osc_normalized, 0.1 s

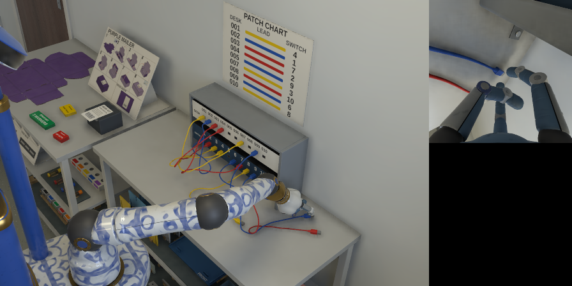R 777 -82 30, 65 -5 -76, 76 -5 65, 31, tips 0 28 102, 19 10 146, -19 10 146. Base. Camera -183 -1025 1291, 43 68 -59, 85 -53 0

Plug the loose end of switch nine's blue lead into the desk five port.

[-0.001, 0.002, -0.023, 0.000, 0.000, 0.000, 0.56, 0.000, 0.000, 0.000, 0.000, 0.000, 0.000, 0.000, 0.000, 0.000, 0.000, 0.000, 0.000]
